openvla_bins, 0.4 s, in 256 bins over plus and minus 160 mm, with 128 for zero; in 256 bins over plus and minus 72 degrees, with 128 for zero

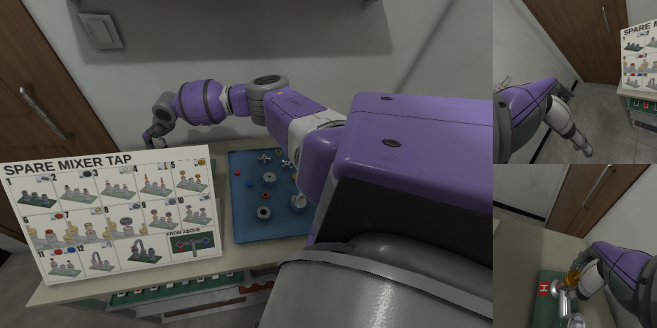R -323 -37 624, 1 73 68, -92 -27 30, 35, tips 15 22 125, 24 72 126, 6 72 126, -10 40 66. L -424 238 -13, 0 73 68, 86 34 -37, 96, tips 15 12 123, 21 -106 124, 4 -106 125, -13 -107 122. Base. Head -60 43. Camera 486, 0 -74 -68

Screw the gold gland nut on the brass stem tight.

128 128 128 127 157 153 46 129 143 123 127 121 126 128 122 125 128 128 126 128 128 128 128 128 128 255 128 128 128 128 128 128 128 128 128 128 128 128 128 128 128 128 128
